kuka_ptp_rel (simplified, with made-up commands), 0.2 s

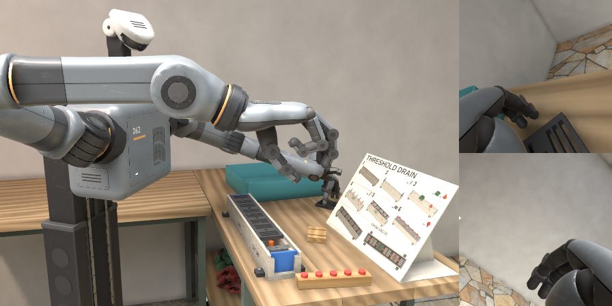R joints 51 117 -41 117 124 -24 -8, 588 -343 425, 45 22 -87, 79 37 50, 31, tips 17 23 124, 26 71 124, 6 70 124, -13 40 66. L joints 32 62 -40 52 37 -58 78, 584 685 33, 1 1 -100, -33 -94 -2, 90, tips 16 7 123, 28 -100 125, 6 -100 124, -13 -40 66. Torso joints 685. Base. Camera 645 -904 565, -30 93 -21, 95 31 0

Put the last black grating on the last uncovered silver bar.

L: PTP_REL {A1 0.17, A2 -0.62, A3 -0.26, A4 -0.94, A5 -0.24, A6 0.57, A7 0.01}
L: GRIP(90.4)
